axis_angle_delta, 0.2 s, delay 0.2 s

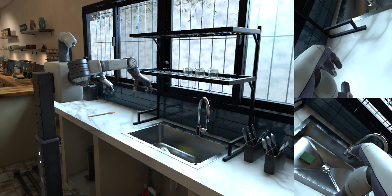R 340 -498 354, 0 0 -100, 100 0 0, 96, tips 15 -12 123, 21 106 124, 4 106 125, -13 107 122, -28 104 102. L 506 172 224, 0 0 -100, -51 86 0, 18, tips 17 -23 106, 17 -70 107, 6 -44 74, -10 -40 66, -22 -39 60. Base. Camera -598 -1632 630, 64 74 -21, 75 -66 0

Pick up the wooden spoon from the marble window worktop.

right position: 0.0 0.0 0.0; rotation: -0.48 0.82 -0.31 0.1
left position: -1.2 6.5 -5.2; rotation: 0.01 -0.02 -1.00 17.7; gripper: 1.9; thumb: 0.0 0.0 -0.1; index: 0.0 0.0 0.0; middle: 0.0 0.1 0.0; ring: 0.0 0.0 0.0; little: 0.0 0.0 0.0
base: 0.0 0.0 0.0
